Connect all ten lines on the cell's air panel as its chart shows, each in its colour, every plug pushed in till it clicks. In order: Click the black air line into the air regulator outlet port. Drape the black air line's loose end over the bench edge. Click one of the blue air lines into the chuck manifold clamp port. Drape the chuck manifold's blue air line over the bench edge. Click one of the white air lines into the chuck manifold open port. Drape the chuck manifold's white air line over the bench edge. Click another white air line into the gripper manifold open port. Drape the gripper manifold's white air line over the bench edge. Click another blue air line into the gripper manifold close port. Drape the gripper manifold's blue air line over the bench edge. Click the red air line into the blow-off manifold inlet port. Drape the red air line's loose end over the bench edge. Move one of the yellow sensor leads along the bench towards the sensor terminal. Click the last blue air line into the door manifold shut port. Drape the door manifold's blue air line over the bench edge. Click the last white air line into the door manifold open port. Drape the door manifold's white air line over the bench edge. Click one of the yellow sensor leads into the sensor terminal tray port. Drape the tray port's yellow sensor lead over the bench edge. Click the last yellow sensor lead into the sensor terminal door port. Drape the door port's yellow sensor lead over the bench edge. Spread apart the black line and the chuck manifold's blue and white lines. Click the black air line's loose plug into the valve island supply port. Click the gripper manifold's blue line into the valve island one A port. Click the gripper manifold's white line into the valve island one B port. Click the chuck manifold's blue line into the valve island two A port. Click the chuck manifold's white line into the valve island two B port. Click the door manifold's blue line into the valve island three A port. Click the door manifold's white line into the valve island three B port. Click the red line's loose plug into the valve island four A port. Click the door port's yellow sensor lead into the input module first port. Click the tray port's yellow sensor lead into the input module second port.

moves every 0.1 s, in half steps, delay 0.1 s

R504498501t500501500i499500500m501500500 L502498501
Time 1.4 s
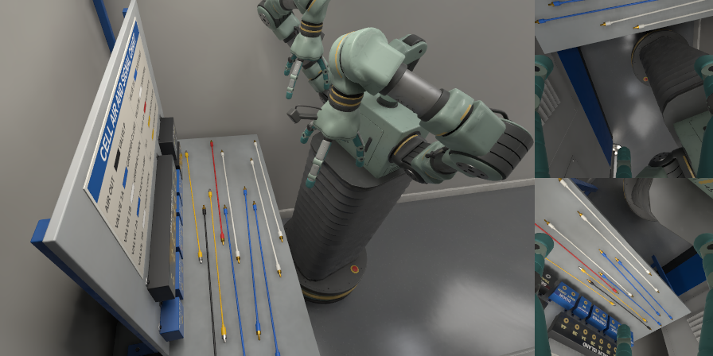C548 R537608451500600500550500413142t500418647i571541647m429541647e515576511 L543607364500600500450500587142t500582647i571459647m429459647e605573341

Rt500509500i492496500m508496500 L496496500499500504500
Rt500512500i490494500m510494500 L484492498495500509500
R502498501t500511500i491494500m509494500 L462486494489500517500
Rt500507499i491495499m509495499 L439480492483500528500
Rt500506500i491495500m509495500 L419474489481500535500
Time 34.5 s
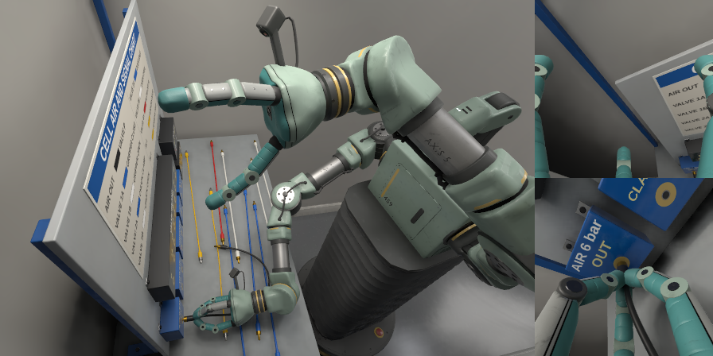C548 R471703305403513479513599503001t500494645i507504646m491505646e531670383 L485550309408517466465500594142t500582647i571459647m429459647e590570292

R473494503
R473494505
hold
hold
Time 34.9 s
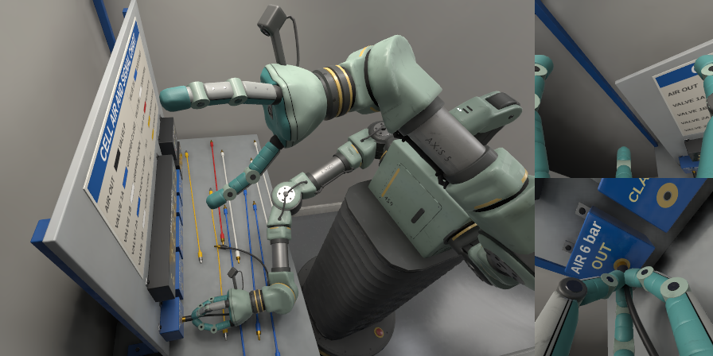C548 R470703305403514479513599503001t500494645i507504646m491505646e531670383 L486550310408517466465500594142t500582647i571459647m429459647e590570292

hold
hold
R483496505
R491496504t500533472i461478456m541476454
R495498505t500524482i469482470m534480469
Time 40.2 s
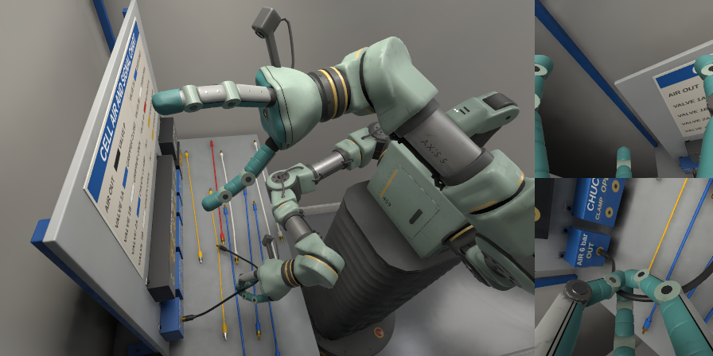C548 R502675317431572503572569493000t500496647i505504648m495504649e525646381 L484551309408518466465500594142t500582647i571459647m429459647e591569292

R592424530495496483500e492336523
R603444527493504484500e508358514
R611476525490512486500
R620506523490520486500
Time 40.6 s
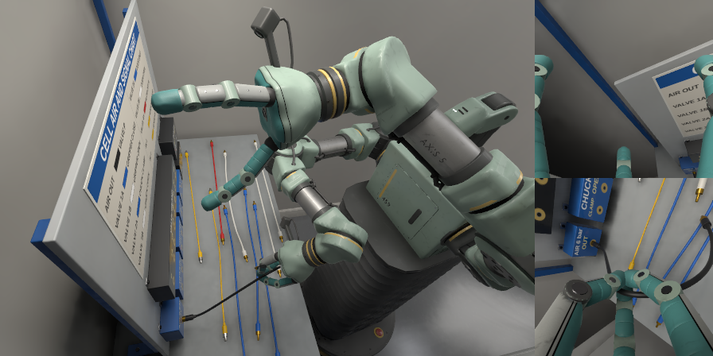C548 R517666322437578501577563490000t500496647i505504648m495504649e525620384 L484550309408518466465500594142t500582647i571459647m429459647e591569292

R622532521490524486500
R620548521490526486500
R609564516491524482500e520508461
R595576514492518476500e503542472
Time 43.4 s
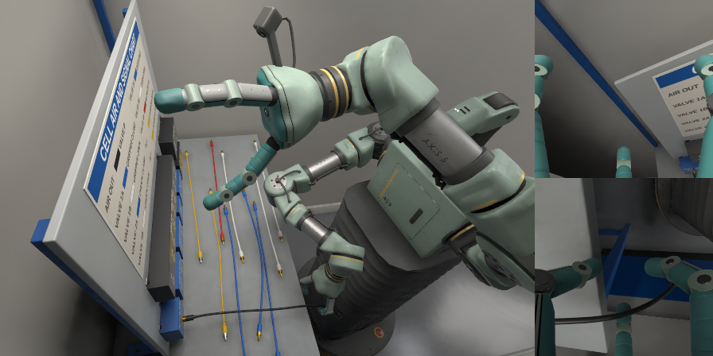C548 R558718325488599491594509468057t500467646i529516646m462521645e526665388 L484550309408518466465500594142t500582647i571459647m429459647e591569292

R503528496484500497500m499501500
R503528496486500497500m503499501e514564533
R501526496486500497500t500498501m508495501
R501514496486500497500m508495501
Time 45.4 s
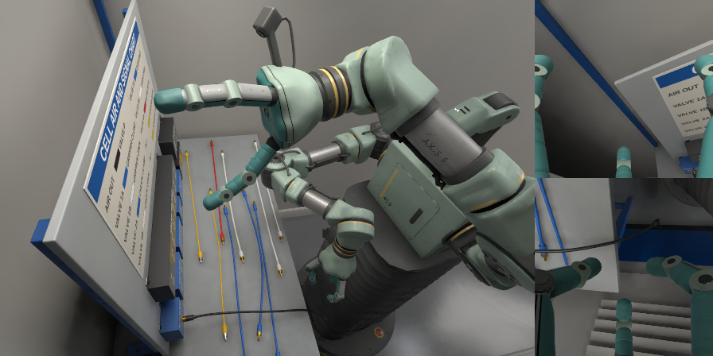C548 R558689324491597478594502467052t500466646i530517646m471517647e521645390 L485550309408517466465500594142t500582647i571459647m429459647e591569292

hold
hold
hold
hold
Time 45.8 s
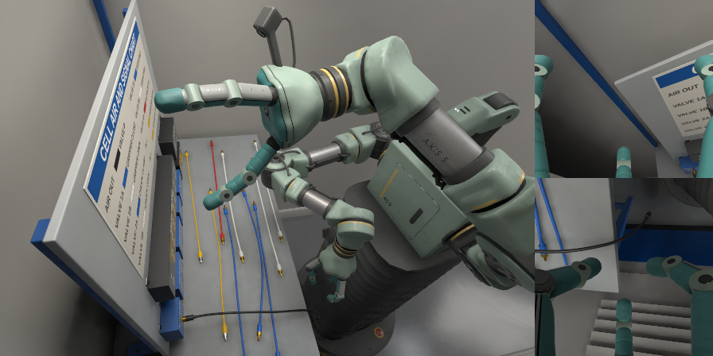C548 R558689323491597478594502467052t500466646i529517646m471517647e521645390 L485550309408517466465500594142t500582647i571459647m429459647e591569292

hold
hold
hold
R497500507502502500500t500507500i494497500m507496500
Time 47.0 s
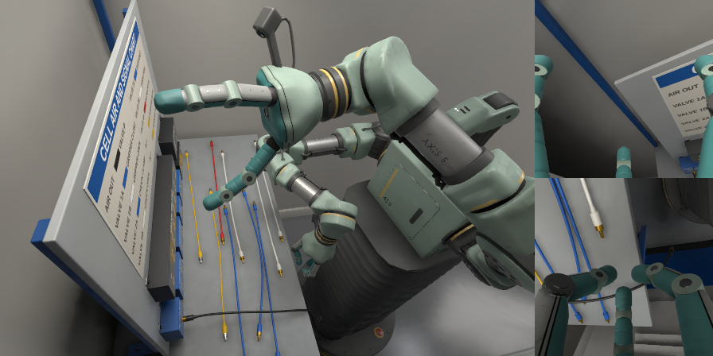C548 R542693343481598497581514444007t500487644i510506644m491505643e517637404 L484550309408518466465500594142t500582647i571459647m429459647e591569292

R432504589525538509500t500510495i487493492m513493492
R437502588525538509500t500493504i507505505m493505505
R439500586527538509500t500502499i497499499m503499499e496466544
R439500584527538509500t500494503i506504504m493505504e499470536
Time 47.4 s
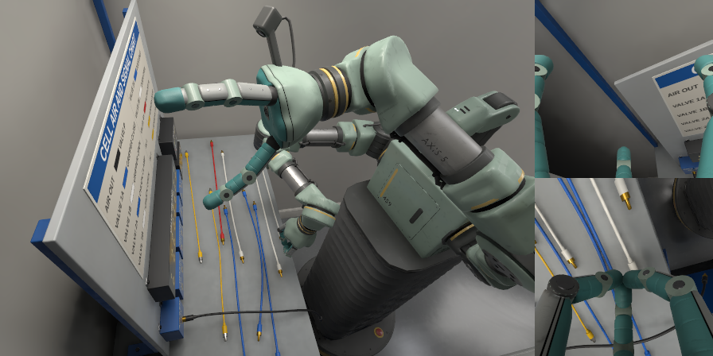C548 R530694359478596516566527430005t500488645i509505644m492504644e516629413 L484550310408517466465500594142t500582647i571459647m429459647e591569292

R441502585527536509500e500476535
R444504581526536511500t500496502e501476529
R449508578526534511500
R454514571528534511500
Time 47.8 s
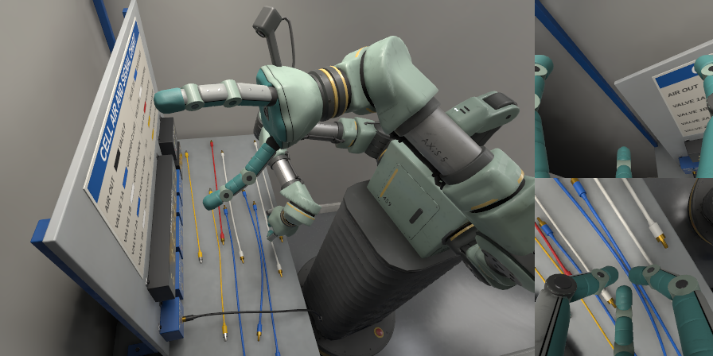C548 R520695374478591536547542423014t500485646i513507646m487508646e516624419 L484550310408517466465500594142t500582647i571459647m429459647e591569292

R461520568528534511500
R468524561528532511500
R473528558528530511500
R476534554526528511500
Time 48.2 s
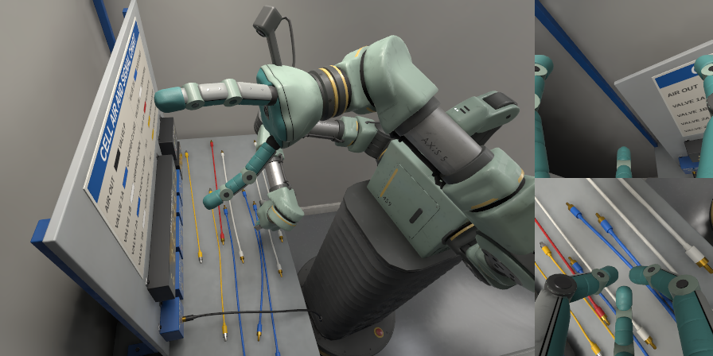C548 R513699386482582555529558424014t500485646i513508646m487508646e516623418 L484550310408517466465500594142t500582647i571459647m429459647e591569292

R478536551524526511500e497530483
R484536544519520508500e496536491
R491534537513514507500e496534499
R495526528507508503500
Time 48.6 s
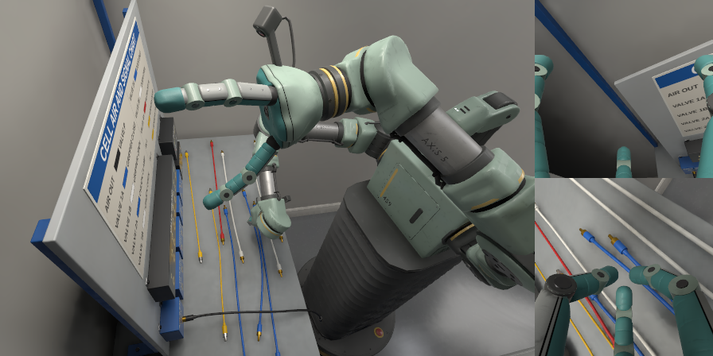C548 R510705394486573567516568428014t500485646i513508646m487508646e516627416 L484550310408517466465500594142t500582647i571459647m429459647e591569292

R499518518504506503500
R500508508
hold
hold
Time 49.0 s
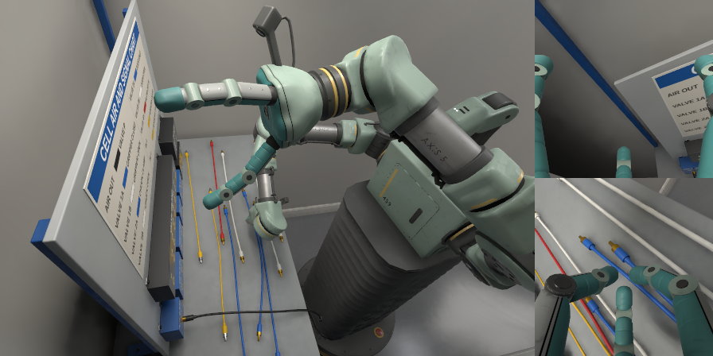C548 R509708397487572568513569429014t500485646i513508646m487508646e515629417 L484550310408517466465500594142t500582647i571459647m429459647e591569292

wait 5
R502496498
hold
hold
R501504506
R501510516
R499524528
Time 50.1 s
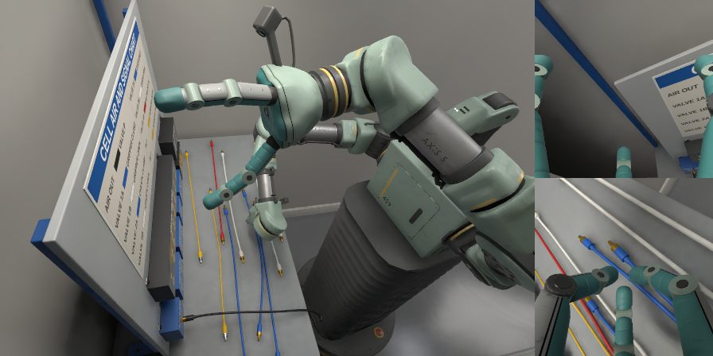C548 R509709397487572568513569429014t500485646i513508646m487508646e515630417 L484550309408517466465500594142t500582647i571459647m429459647e591569292

R497532536500502500500
R497540536
R499538528
R501530518
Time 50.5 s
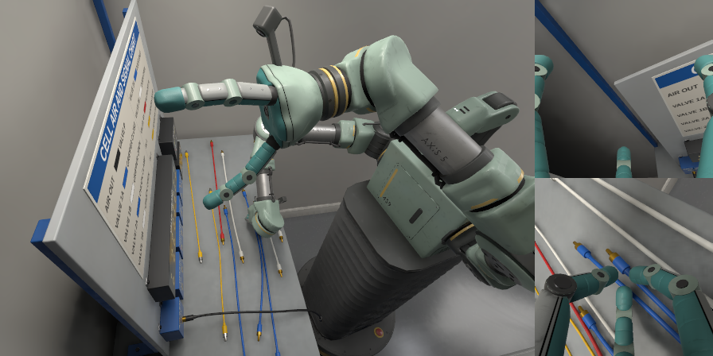C548 R508715403488572568513569429014t500485646i513508646m487508646e515635422 L484550310408517466465500594142t500582647i571459647m429459647e591569292

R501518506
R502508502
Rm499502501
hold
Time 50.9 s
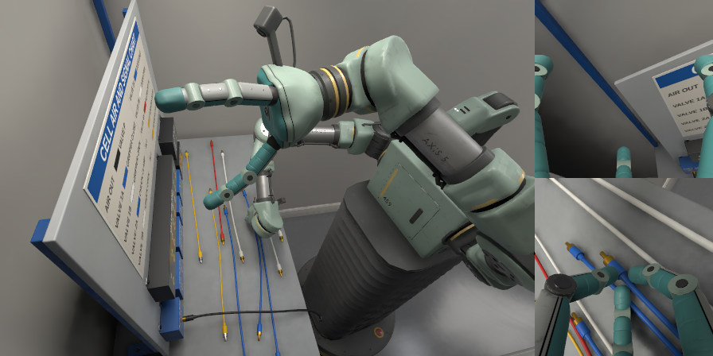C548 R508717404487572568513569429013t500485646i513506646m488505645e515637423 L485550309408517466465500594142t500582647i571459647m429459647e591569292

Rm498504502
Ri500502501m498505502
Ri500503501
Rt500504500i496500501m503501502
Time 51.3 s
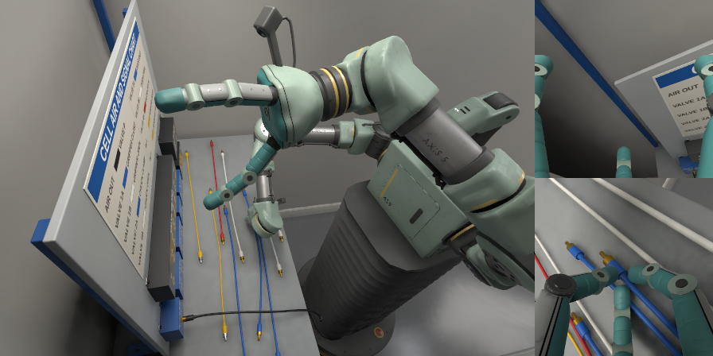C548 R508717404487572568513569429013t500485646i513506646m488505645e515637423 L485550309408517466465500594142t500582647i571459647m429459647e591569292

R504504503m503501501
R504506503t500505500i496499500m504500501
R504508503t500502500i495498500m505500500
R503510505t500499500i495499500
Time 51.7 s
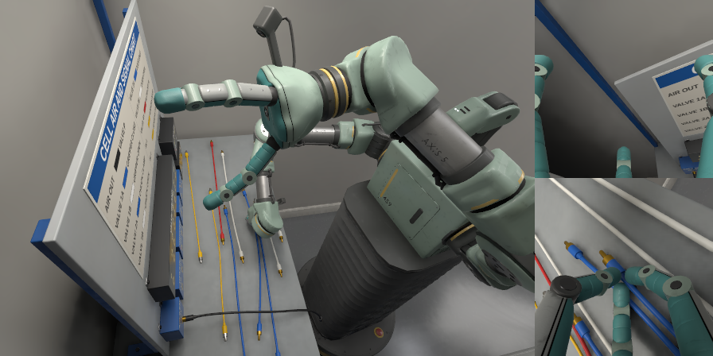C548 R508718403487572568513569429006t500488647i510504647m490502646e515637423 L485550309408517466465500594142t500582647i571459647m429459647e591569292

R503512505i495499500m506500500
R503512507t500501499i499502500
Rt500508497i491498496m510500496
Ri490499495
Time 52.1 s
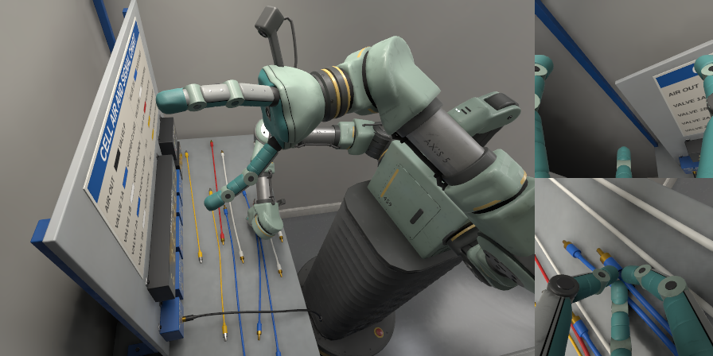C548 R508718403487572568512569429006t500485647i509501647m491499647e515638422 L485550309408517466465500594142t500582647i571459647m429459647e591569292

hold
hold
R503510507500502498500
hold
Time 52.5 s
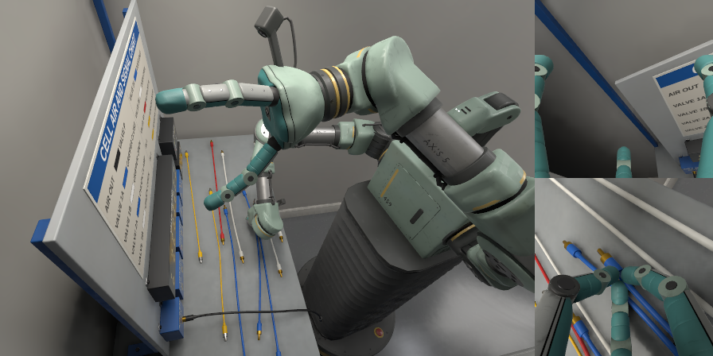C548 R508718403487572568512570429005t500486647i509501646m491500646e515638422 L485550309408517466465500594142t500582647i571459647m429459647e590569292

hold
hold
R505504507
R505496507
R503482507
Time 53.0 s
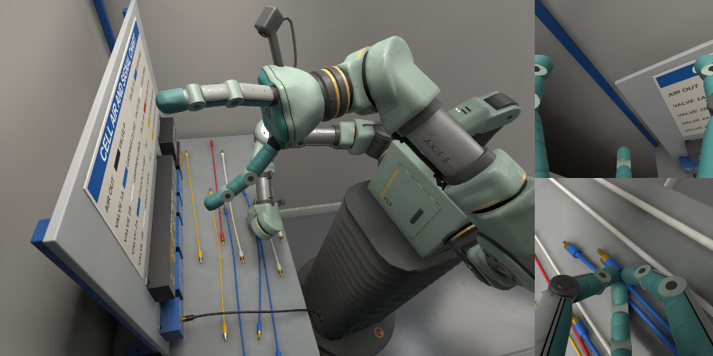C548 R508718403487571569512570430005t500486647i509501646m491500646e515637422 L485550309408517466465500594142t500582647i571459647m429459647e590569292

R502466509
R496444509500494500500t500505498m509499496e501466516
R492426513500488502500
R482410521498478502500
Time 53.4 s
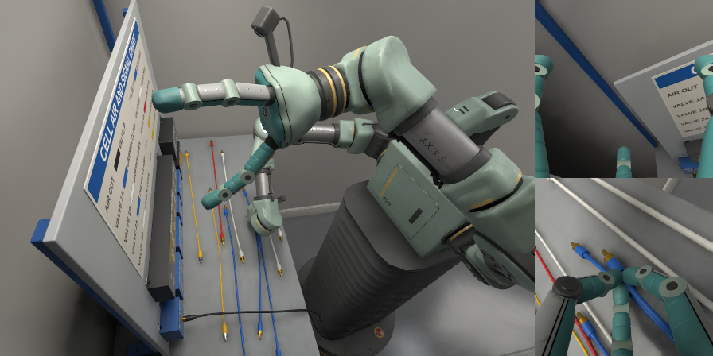C548 R508712405487572568514570430002t500491646i508502647m492501647e515631425 L484550310408518466465500594142t500582647i571459647m429459647e591569292

R472402531497470504500
R462394542497462504500
R457390547497456504500e523450596
R454388550497454504500
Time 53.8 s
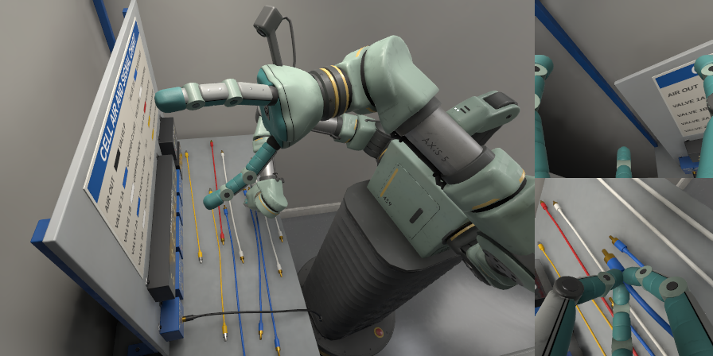C548 R502696410473573563525569432002t500491646i508502647m492501647e518619438 L484550309408517466465500594142t500582647i571459647m429459647e591569292

R454386550497452504500
R454386552497452504500
R454384550497452504500
R452386548497454506500e546518610
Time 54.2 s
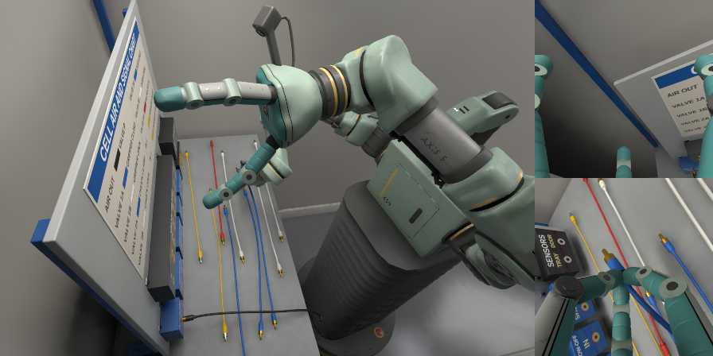C548 R493676419455574551543567440002t500491646i508502647m492501647e525615459 L484550310408517466465500594142t500582647i571459647m429459647e591569292

R453384546499454506500e545530598
R451384542501456506500
R450380537503458505500
R450378529505460505500
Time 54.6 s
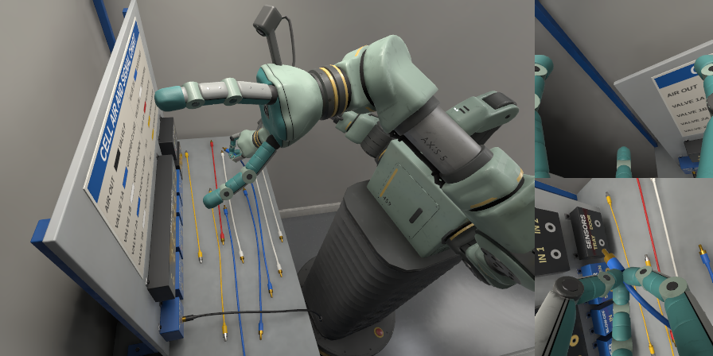C548 R483657426441573536556568453002t500491646i508503647m492501647e532619475 L484550310408517466465500594142t500582647i571459647m429459647e591569292

R451376523505460505500
R452376517505460507500
R452374517507462507500
R452374517507462507500
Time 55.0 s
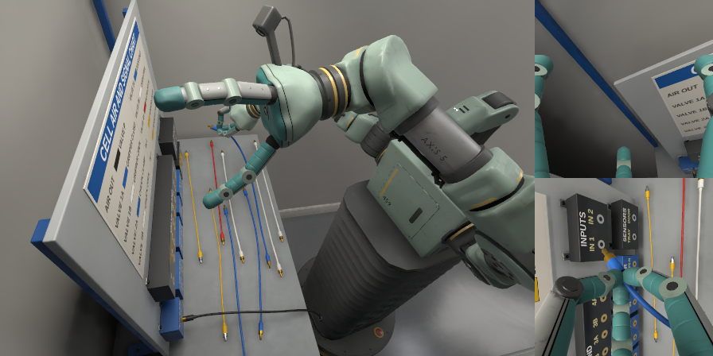C548 R474636430433570522563571469002t500491646i508503647m491501647e535620478 L484550310408517466465500594142t500582647i571459647m429459647e591569292

R452376517507462507500
R455384510505462507500
R464400497505464505500
R477428469505468505500
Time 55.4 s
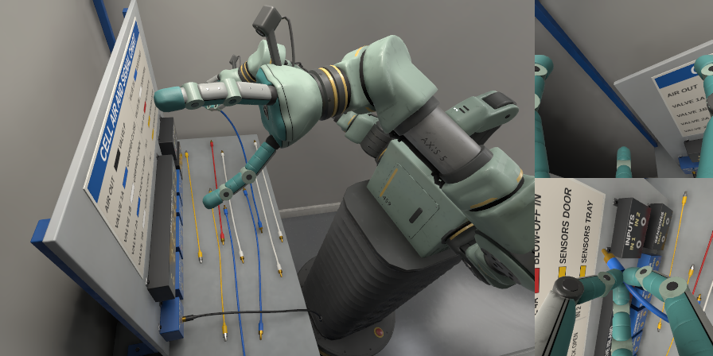C548 R465615433427568509566574485002t500491646i508503647m491501647e534618476 L484550310408517466465500594142t500582647i571459647m429459647e591569292

R492456444505472505500
R508490412504474503500
R520514394504478503500e470512456
R527532379502478500500e467514449
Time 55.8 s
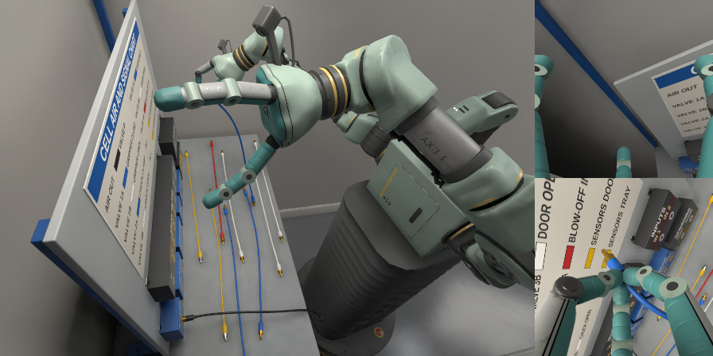C548 R463609422425566498566575499002t500491646i508503647m492501647e530616469 L484550310408517466465500594142t500582647i571459647m429459647e591569292

R530538375502480500500
R530540375500482500500
R531544380502484500500
R530556384500486500500
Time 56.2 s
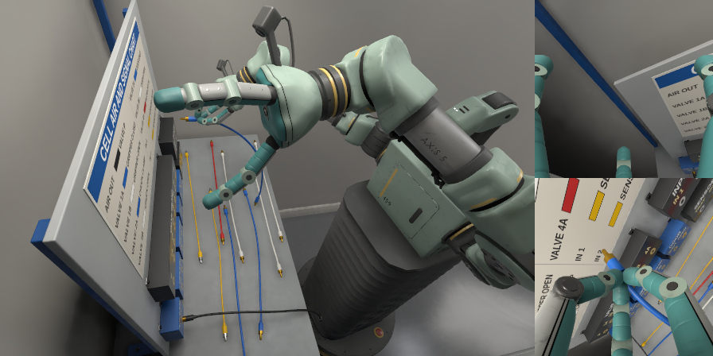C548 R467616401426566490566575507002t500491646i508503647m491501647e525618460 L484550310408518466465500594142t500582647i571459647m429459647e591569292

R531566392500490500500
R529578398500494500500
R528586404
R526592407500498500500
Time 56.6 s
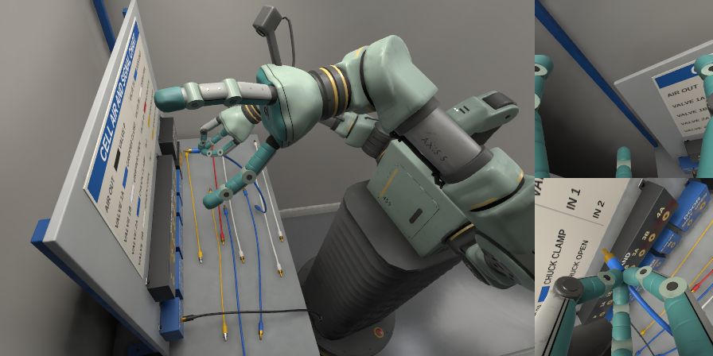C548 R472628382426566486565575511002t500491646i508503647m491501647e520622451 L484550310408517466465500594142t500582647i571459647m429459647e591569292

R527592409e475550428
R528594408
R528594408
R527594409
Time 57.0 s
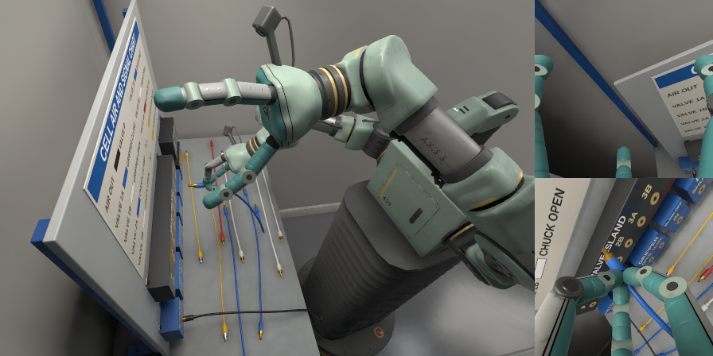C548 R476645366426566486565575511002t500491646i508503647m491501647e516630439 L484550310408518466465500594142t500582647i571459647m429459647e591569292

R526594413
R523594419
R518594424
R515596432
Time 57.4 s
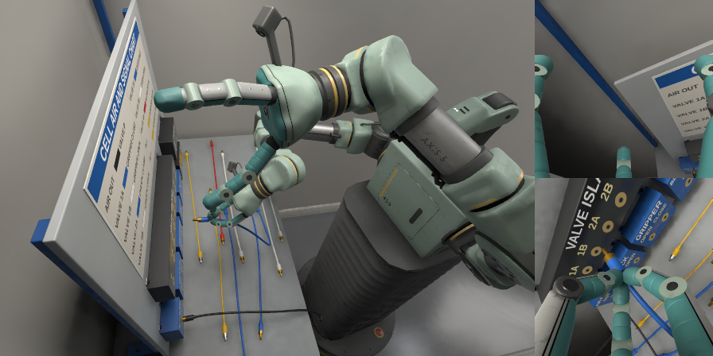C548 R479662351426566486565575512002t500491646i508503647m491501647e515639426 L484550310408517466465500594142t500582647i571459647m429459647e591569292

R511596439
R511596443502498502500e510578445
R508596447
R505594450
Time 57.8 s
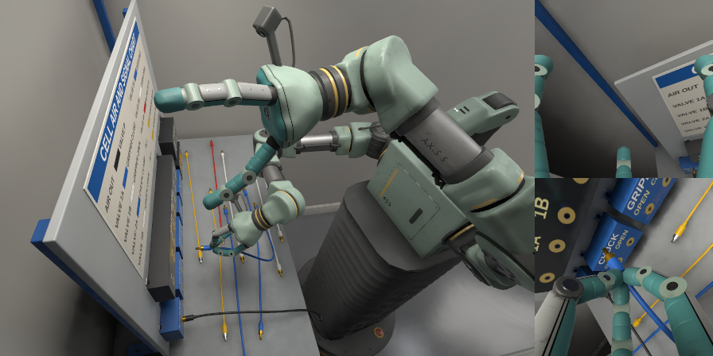C548 R481679340426566486565575512001t500491646i508503647m491501647e516652416 L484550309408518466465500594142t500582647i571459647m429459647e591569292

R500588455500498500500
R493576462
R486564469500498500500
R479548480
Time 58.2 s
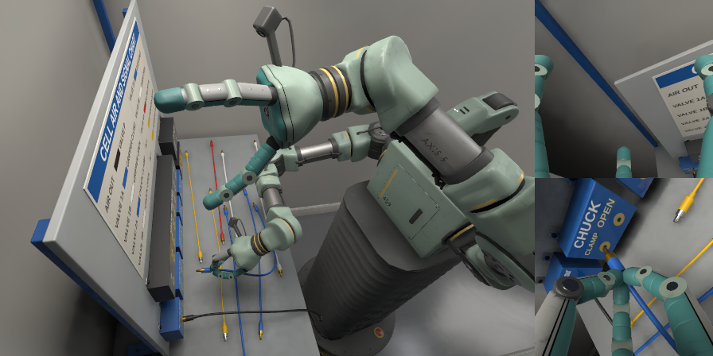C548 R480694332426566486565575513001t500491646i508503647m491501647e519661410 L484550309408517466465500594142t500582647i571459647m429459647e591569292

R478534488
R483520495
R488512498
hold
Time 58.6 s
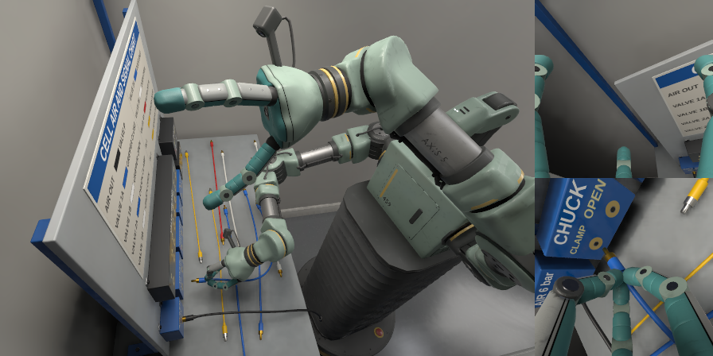C548 R476701330426566486565575513001t500491646i508503647m491501647e519663409 L484550309408517466465500594142t500582647i571459647m429459647e591569292

R500500502
hold
hold
hold
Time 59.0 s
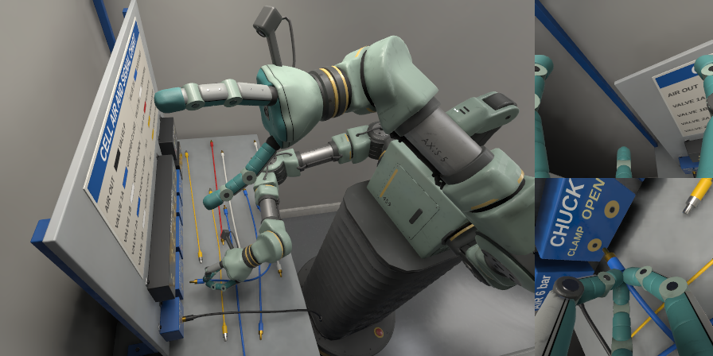C548 R475701330426566485565575513001t500491646i508503647m491501647e519663409 L485550309408517466465500594142t500582647i571459647m429459647e591569292

hold
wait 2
R496498499502494502500
R489498496502490502500
R481500494500486502500
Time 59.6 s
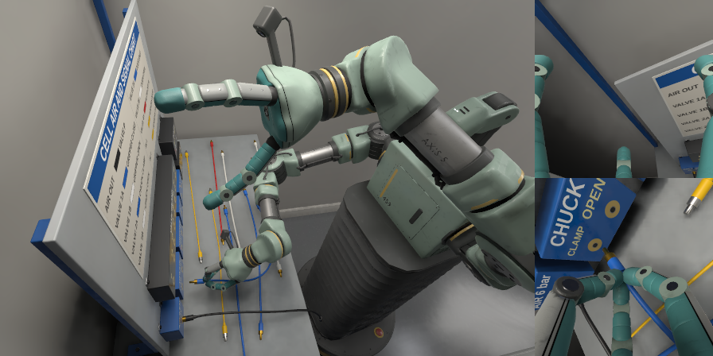C548 R475702330426565484564576515001t500491646i508503647m491501647e519663409 L485550309408517466465500594142t500582647i571459647m429459647e591569292

R481498494498484500500
R489498496
R496496497500494500500
hold
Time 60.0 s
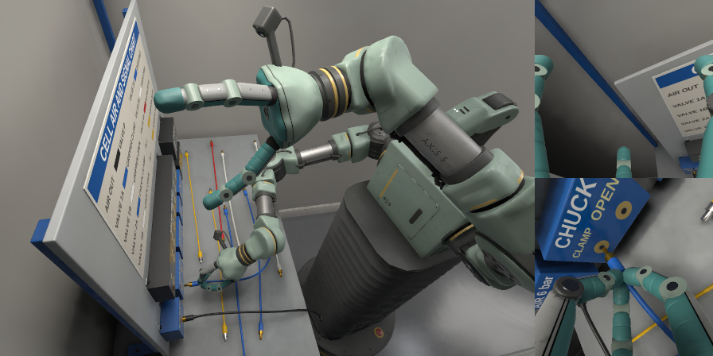C548 R472702328428565478563576519001t500491646i508503647m491501647e519662411 L484550310408518466465500594142t500582647i571459647m429459647e591569292

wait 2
R502498500
hold
R498498500
R494498499
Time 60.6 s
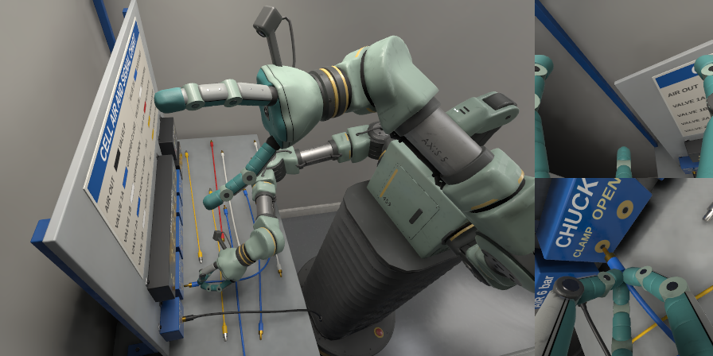C548 R472702328428565478562576520001t500491646i508503647m491501647e519662411 L484550309408517466465500594142t500582647i571459647m429459647e591569292

R492498499
R490496498
hold
hold
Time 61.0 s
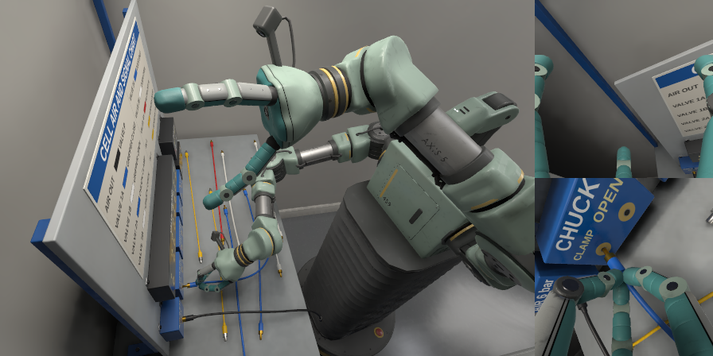C548 R470702328428566478563576520001t500491646i508503647m492502647e519662411 L484550309408517466465500594142t500582647i571459647m429459647e591569292

hold
hold
R498498500
R494498499
R490498500
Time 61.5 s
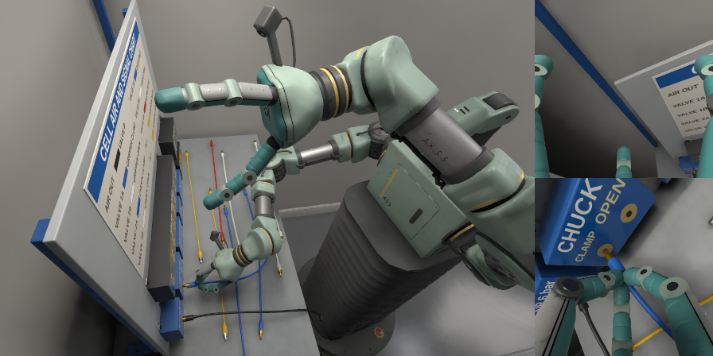C548 R470702328428566478563576520001t500491646i508503647m491502647e519662410 L485550309408517466465500594142t500582647i571459647m429459647e591569292

R488496500
R488496500
R486496499
hold
